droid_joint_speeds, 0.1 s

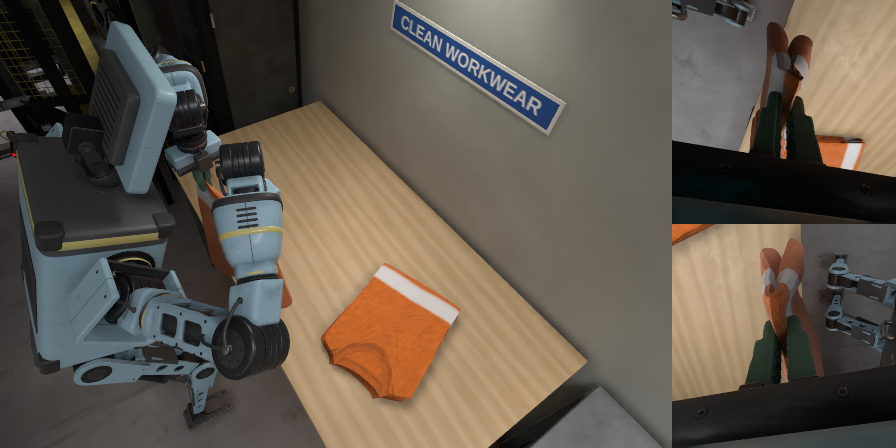R joints 153 59 -81 116 -51 115 -30, 336 -278 413, 0 0 -100, -99 -15 0, 7. L joints 151 0 -75 92 127 -101 20, 297 -75 413, -1 0 -100, 99 15 -1, 7. Torso joints 415. Base. Camera 178 -799 1104, 36 52 -78, 84 -54 3

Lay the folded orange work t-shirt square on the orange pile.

[0.00, 0.01, 0.00, 0.00, 0.00, 0.00, -0.01, 0.94, 0.00, -0.01, 0.00, -0.01, 0.00, 0.00, 0.00, 0.96, 0.000, 0.000, -0.064, 0.02]
